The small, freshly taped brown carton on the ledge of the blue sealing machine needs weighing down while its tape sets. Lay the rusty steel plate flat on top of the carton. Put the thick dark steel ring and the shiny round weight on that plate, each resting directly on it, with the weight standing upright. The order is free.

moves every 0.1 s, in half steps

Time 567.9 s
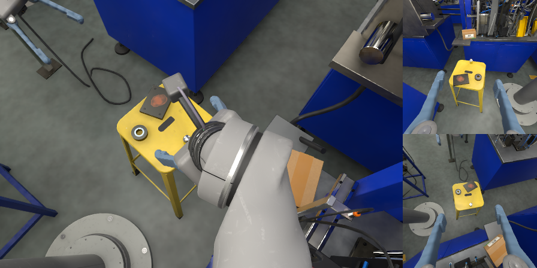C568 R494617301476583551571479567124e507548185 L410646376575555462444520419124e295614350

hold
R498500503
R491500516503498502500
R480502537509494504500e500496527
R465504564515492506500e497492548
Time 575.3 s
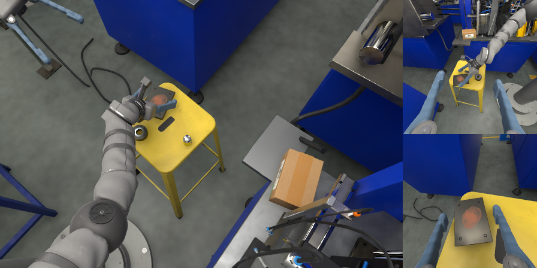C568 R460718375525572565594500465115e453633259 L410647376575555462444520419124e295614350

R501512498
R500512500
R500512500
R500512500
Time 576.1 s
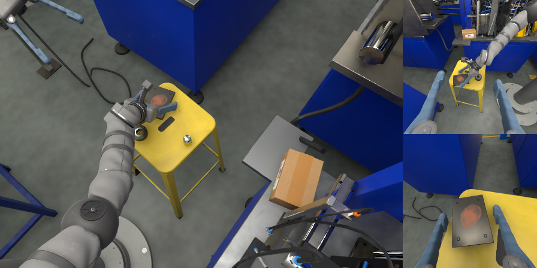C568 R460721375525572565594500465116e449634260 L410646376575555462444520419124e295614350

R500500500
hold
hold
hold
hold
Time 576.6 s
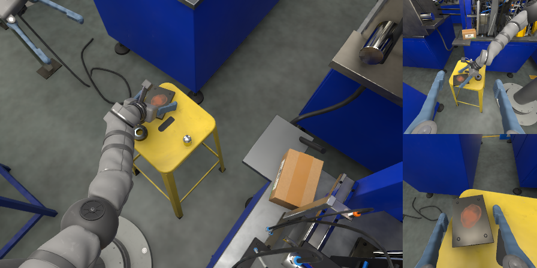C568 R460721375525572565594500465115e449634260 L410646376575555462444520419124e295614350

hold
R500500500500500500460
R501500498500500500460
R501500498500500500460
hold
R501502498500500500460
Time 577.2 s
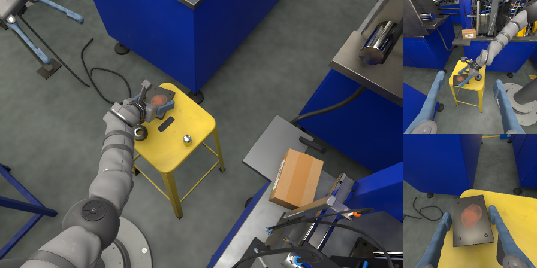C568 R460721375524572565594500465089e449634260 L410646376575555462444520419124e295614350

R503504500500500500460
R503504500500500500490
R503504500500500500490
R504504498500500500490
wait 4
R495490496
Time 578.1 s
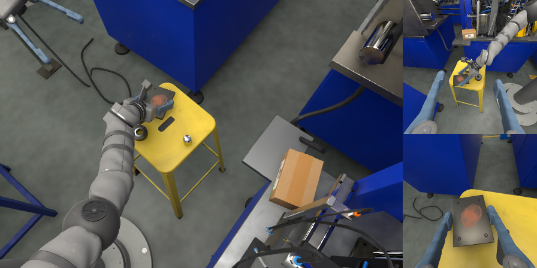C568 R460721375524572565594500465089e449634260 L410646376575555462444520419124e295614350

R490474490500502500500
R488448476500504500500
R493424462502508501500
R511418444502518501500
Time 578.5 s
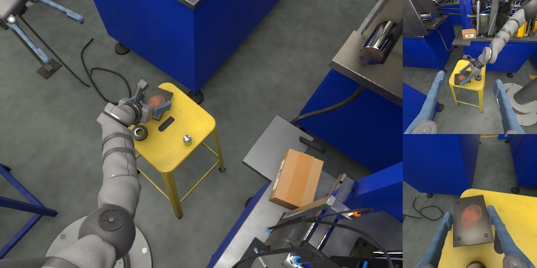C568 R458715371526573564593500462089e459634255 L410647376575555462444520419124e295614350

R531428434502530501500
R545446432501540498500
R550460435501544498500
R551468438501544498500
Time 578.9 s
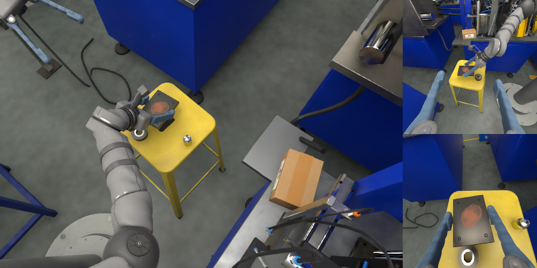C568 R464707360537573558584500446089e468637246 L410647376575555462444520419124e295614350

R551472441503544500500
R554476440503546500500
R554480440501546498500
R554480440501546498500
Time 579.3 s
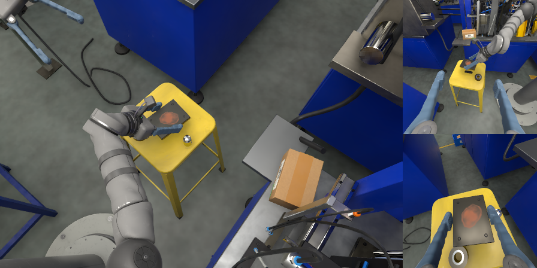C568 R474703348553572544564500423089e469641242 L410647376575555462444520419124e295614350

R555480441501546498500
R557478443501546498500
R559476444501546498500e494508495
R559474447501546498500
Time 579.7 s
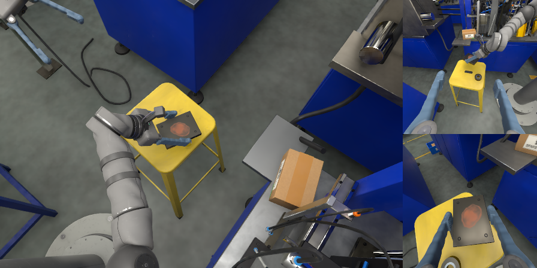C568 R484701337563572528540500408089e467644239 L410647376575555462444520419124e295614350

R561474448501546498500
R562474449501546498500
R561472451501546498500
R563470452501546498500
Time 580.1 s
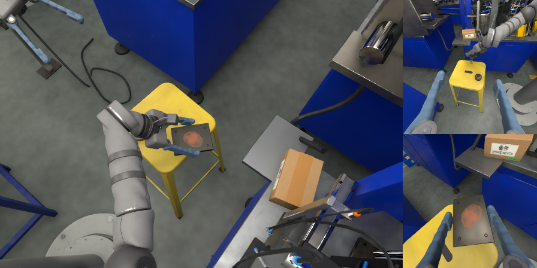C568 R495698327568572509513500401089e466645239 L410647376575555462444520419124e295614350

R562468456501546498500
R564466457498546499500
R567466460498544499500
R575460458500542497500
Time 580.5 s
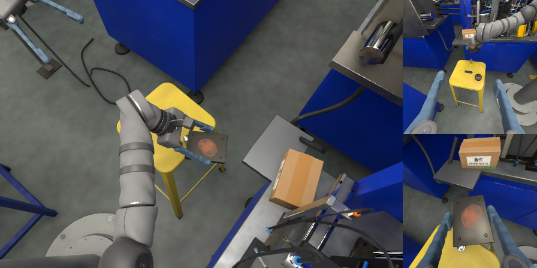C568 R506694319568573489485499401089e464643243 L410647376575555462444520419124e295614350

R586454457501538498500
R600446459501526498500
R608444461e559464484
R613440464
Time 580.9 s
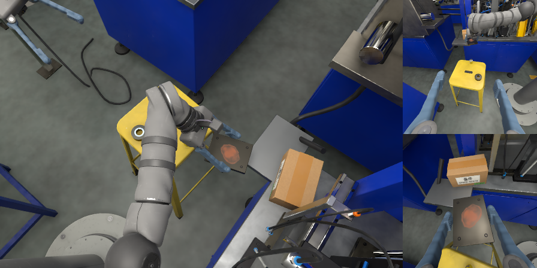C568 R523686312565572478468500405089e470638244 L410647376575555462444520419124e295614350

R614440467
R614442470
R616444466
R619454463
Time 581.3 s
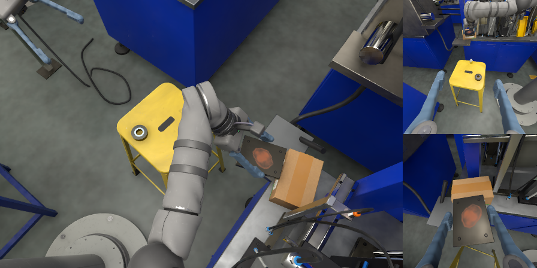C568 R544677306565572478467500405089e481630240 L410647376575555462444520419124e295614350

R616466461
R601492460
R581516460
R551530468
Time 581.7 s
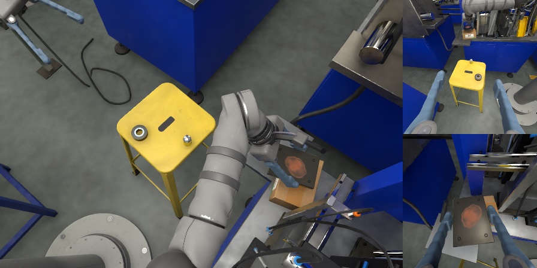C568 R563675299565572477467500405089e488624237 L410647376575555462444520419124e295614350

R527532477
R509520492
R500510497
hold
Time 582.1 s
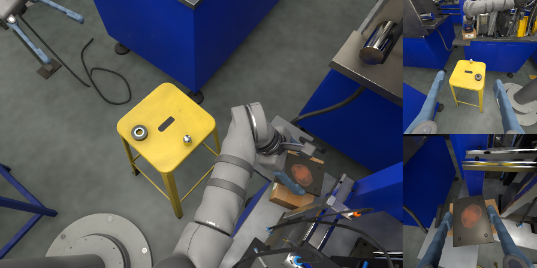C568 R567680296566572478468500405089e489624235 L410647376575555462444520419124e295614350

hold
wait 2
R497498498
R495500496
R495504494
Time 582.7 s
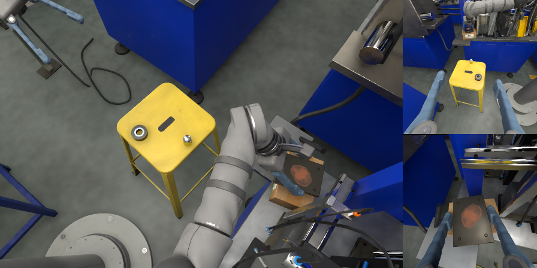C568 R566680296565572478468500405089e489625234 L410647376575555462444520419124e295614350

R495504494
R494506495
R494506495500502500500
R494508498
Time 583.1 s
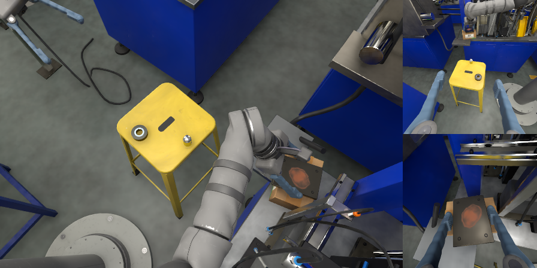C568 R566682294565572478467500405089e489626233 L410647376575555462444520419124e295614350

R496508499
R497508500
R498508499
R498494499
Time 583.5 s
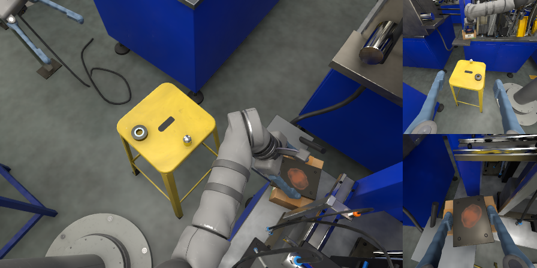C568 R565684294565572477467500406089e488627234 L410647376575555462444520419124e295614350

R498494499
hold
hold
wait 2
R500498500500500500525
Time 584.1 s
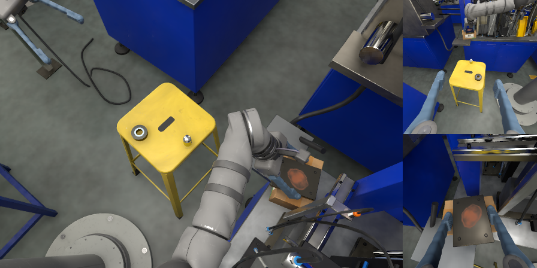C568 R565684294565572477467500406089e489627233 L410647376575555462444520419124e295614350

hold
hold
hold
hold
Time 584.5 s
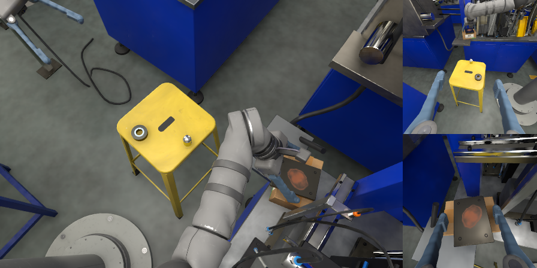C568 R565683294565572477467500406115e489627233 L410646376575555462444520419124e295614350

hold
hold
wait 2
R495486514
R486470529
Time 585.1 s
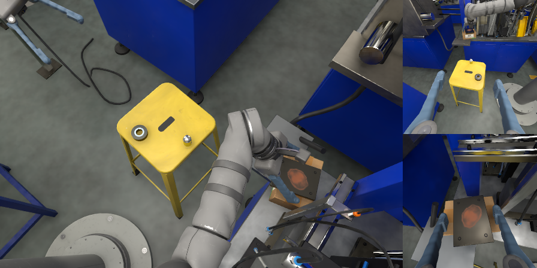C568 R565683294565572477467500406115e488626234 L410646376575555462444520419124e295614350

R460460555
R435464571
R411472584
R398478584498500499474
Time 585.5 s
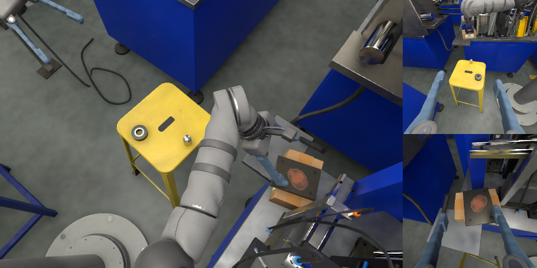C568 R555676306565573477467500406115e483624243 L410647376575555462444520419124e295614350

R392486582
R391490581
R388494574
R386496570
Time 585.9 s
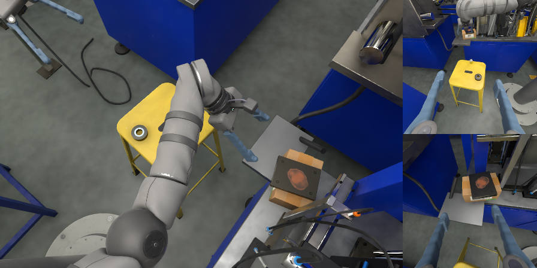C568 R538675319565572477467500406109e471622255 L410647376575555462444520419124e295614350

R381502564500496500500
R380506558500488500500e445514527
R383510548500476500500
R393512541500464500500
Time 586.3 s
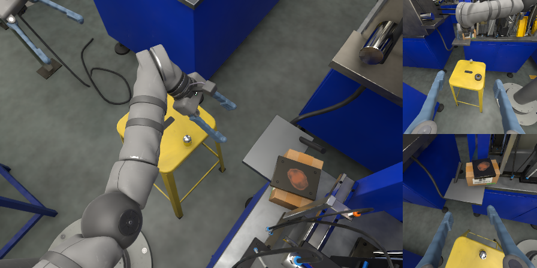C568 R515675331567572481473500404089e461624260 L410646376575555462444520419124e295614350

R400516531500458500500
R407516526500456500500
R407516518500454500500
R407516516499454502500
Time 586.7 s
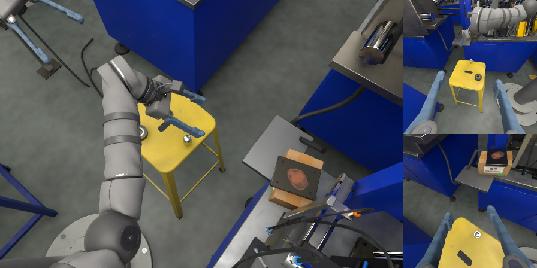C568 R497677336570572500500500400089e459636253 L410647376575555462444520419124e295614350

R407520511499454502500
R407522511499454502500e511532461
R408524507500454500500
R408524504500454500500
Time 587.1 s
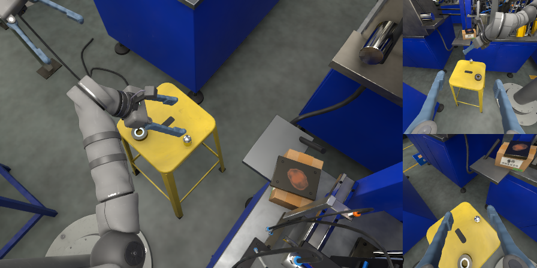C568 R481681338567572520529500404089e461643245 L410646376575555462444520419124e295614350

R406524503500454500500
R406526503499454502500
R406530503499454502500
R409534505499454502500
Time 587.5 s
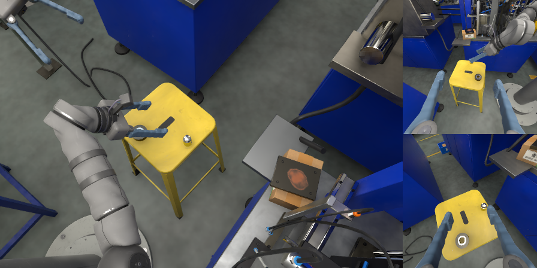C568 R464686338559572538555500416089e463646240 L410647376575555462444520419124e295614350

R412540505500454500500
R416546506500454500500
R422560508500454503500
R437574511500456503500
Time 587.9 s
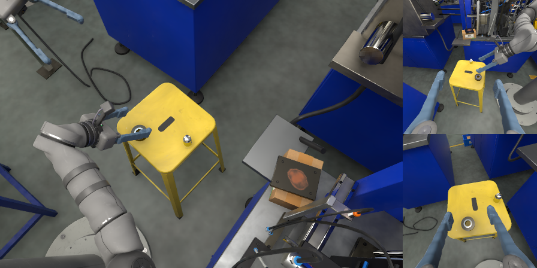C568 R448694340546571553576499435089e467646237 L410646376575555462444520419124e295614350

R463590513499464502500
R489596515500474500500
R511584513
R517562510
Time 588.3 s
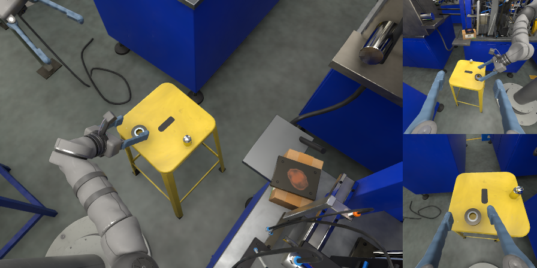C568 R444710342536571560586499449089e468646236 L410647376575555462444520419124e295614350

R514534505500498503500
hold
R504504501
hold
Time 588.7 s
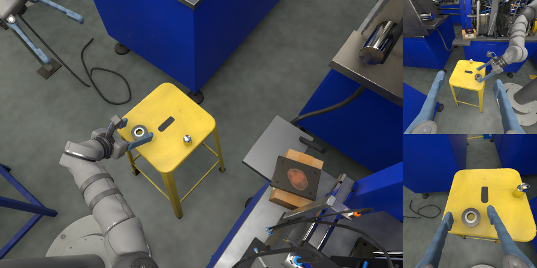C568 R446714343535572561587500450089e468646236 L410646376575555462444520419124e295614350

hold
R505514504
R508528506498500499500
R508536506
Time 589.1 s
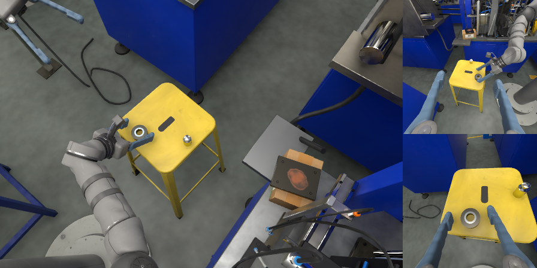C568 R447716343535572560587500450089e467646236 L410646376575555462444520419124e295614350

R508532503
R503520502
R502510501
hold
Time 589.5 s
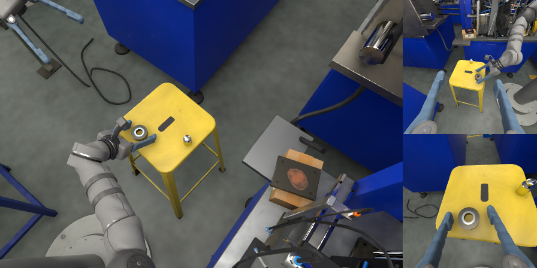C568 R448720344535572560587499450089e466647237 L410647376575555462444520419124e295614350

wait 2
R500500500500500500460
R500498500500500500460
R500498500500500500460
R500500500500500500460
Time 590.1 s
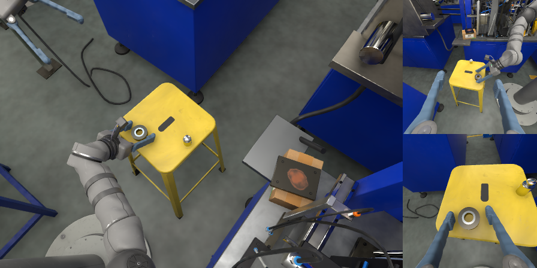C568 R448720344535572560587499450068e466647237 L410646376575555462444520419124e295614350

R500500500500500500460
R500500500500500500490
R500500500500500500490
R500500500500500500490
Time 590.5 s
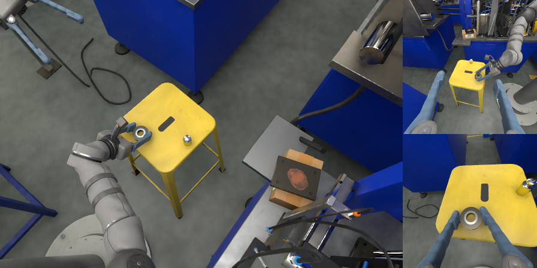C568 R448720344535572560587500450051e466647237 L410647376575555462444520419124e295614350

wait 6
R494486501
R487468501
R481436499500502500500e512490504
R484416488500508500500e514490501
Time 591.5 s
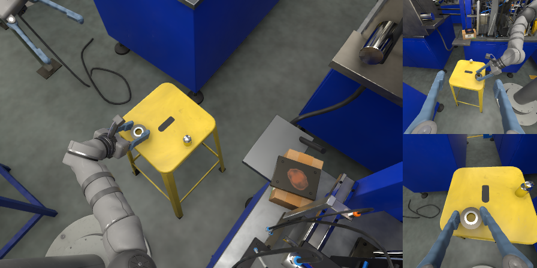C568 R446715344535572560587500450052e467646237 L410646376575555462444520419124e295614350

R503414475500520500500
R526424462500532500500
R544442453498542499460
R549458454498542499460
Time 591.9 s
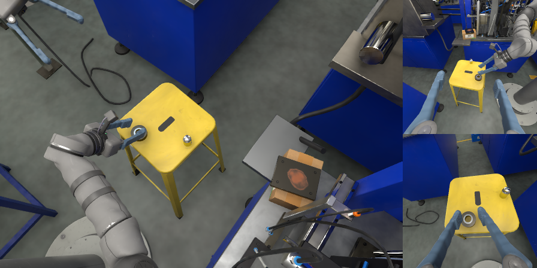C568 R449701338544572554577500437041e468647235 L410646376575555462444520419124e295614350

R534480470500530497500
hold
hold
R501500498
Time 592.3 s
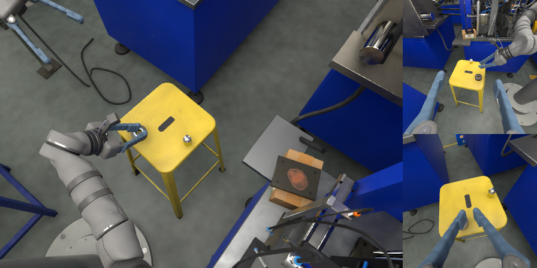C568 R453699334551572547569499427004e466649234 L410647376575555462444520419124e295614350

hold
hold
R490506507500498500540
R478516516500494500540
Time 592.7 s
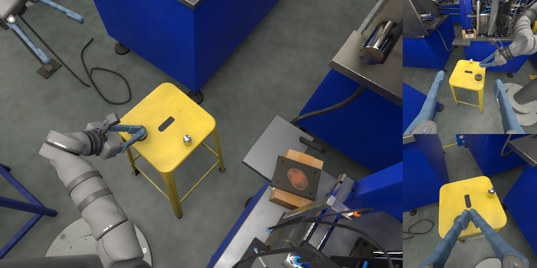C568 R452699334551572548569499427000e465649234 L410646376575555462444520419124e295614350

R464532528500486500540
R461546533500480500540
R469556532502478501540
R481560523500480503540
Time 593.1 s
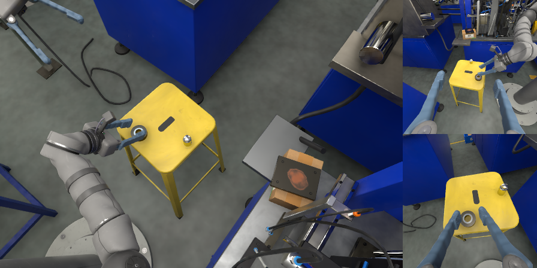C568 R446706340546572552575499434057e463648237 L410647376575555462444520419124e295614350

R494552515500484503531
R498540509
R502524504
hold
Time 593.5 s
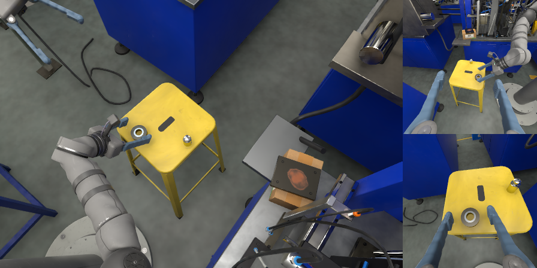C568 R446714342542572555580500440088e463648238 L410646376575555462444520419124e295614350

hold
hold
R505514504
R507528508
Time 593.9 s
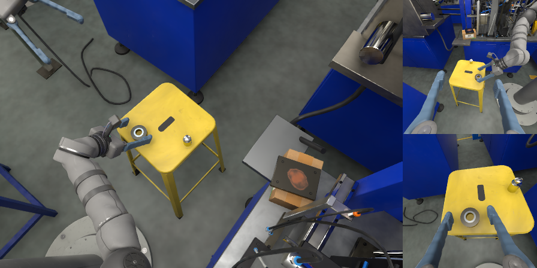C568 R446715342542572555580500440088e463648238 L410646376575555462444520419124e295614350

R507536508
R505532506
R503520502
R502510501
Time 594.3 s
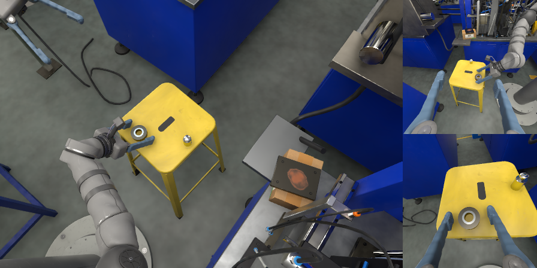C568 R447720343542572555580500440088e461648239 L410647376575555462444520419124e295614350

hold
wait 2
R500500500500500500460
R500500500500500500460
R500500500500500500460
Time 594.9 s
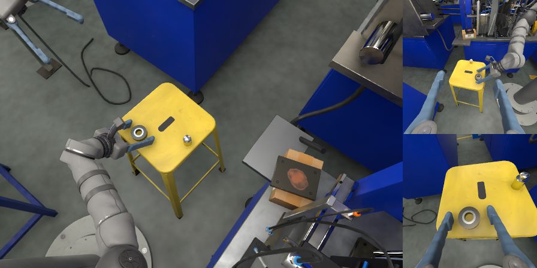C568 R447721343542572555580500440081e461648239 L410646376575555462444520419124e295614350

R500500500500500500460
R500500500500500500460
R500500500500500500490
R500500500500500500490
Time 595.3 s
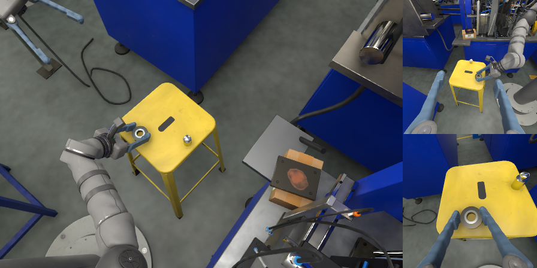C568 R447721343542572556580500440050e461648239 L410646376575555462444520419124e295614350

R500500500500500500490
hold
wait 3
R496486492
R493468482
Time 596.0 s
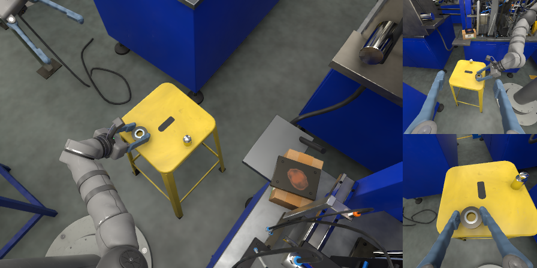C568 R447720342542572556580500440050e461648239 L410647376575555462444520419124e295614350

R501442468500504500500
R515426456500510500500
R534422453500522500500
R550430455501536498500
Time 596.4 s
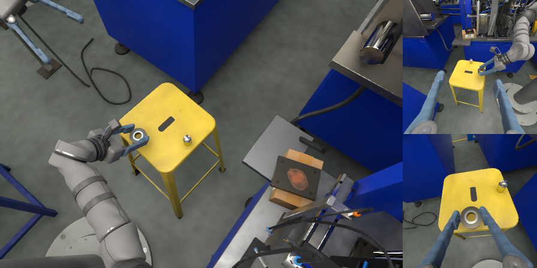C568 R450707335545572552575501434050e466649233 L410646376575555462444520419124e295614350

R561440461500544497500e490514490
R565448466500548497500
R568452468498548499500
R570456469500548500500
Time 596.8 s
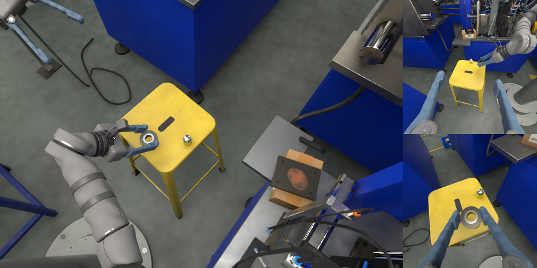C568 R461698329558572537554500416050e464652231 L410647376575555462444520419124e295614350

R570458469500548500500
R571462471500548497500
R571462471500548497500
R573464472500548497500
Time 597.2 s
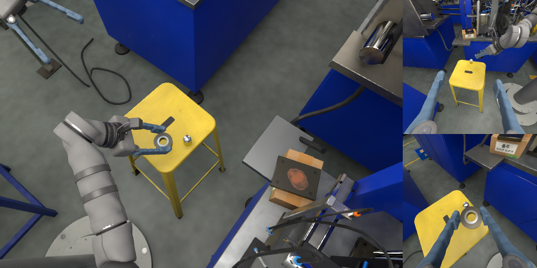C568 R474691324567572519527500404050e459654233 L410647376575555462444520419124e295614350

R573464472500548500500
R573466472500548500500
R573466472500548500500
R573468472500548497500
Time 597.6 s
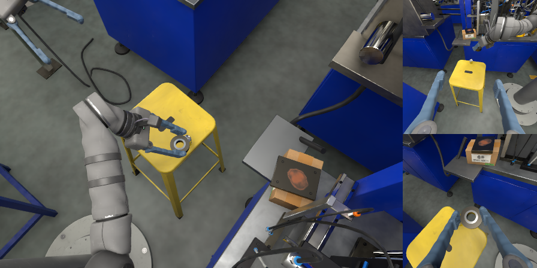C568 R487685319569573498497500400050e454653238 L410646376575555462444520419124e295614350

R575470473500548497500
R577472472500546497500
R589470471500540500500e522466531
R604468467500532500500
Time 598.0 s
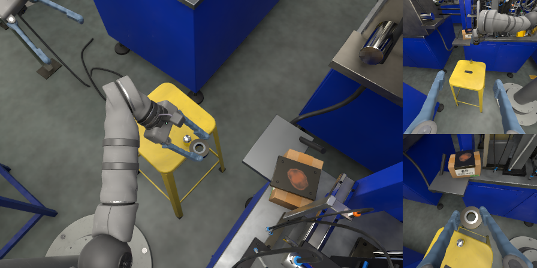C568 R502680314566572479470500404050e453648244 L410647376575555462444520419124e295614350

R618468465
R625472465
R630476464501502498500
R632480466
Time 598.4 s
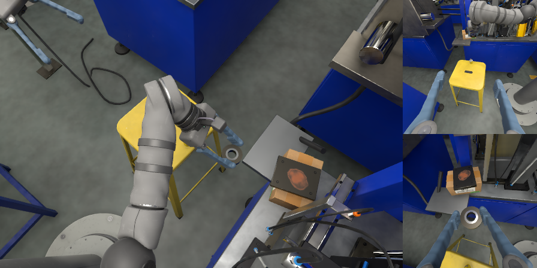C568 R525676307565572475465500406050e466642243 L410646376575555462444520419124e295614350

R631486467
R632490468
R632494466
R632498466
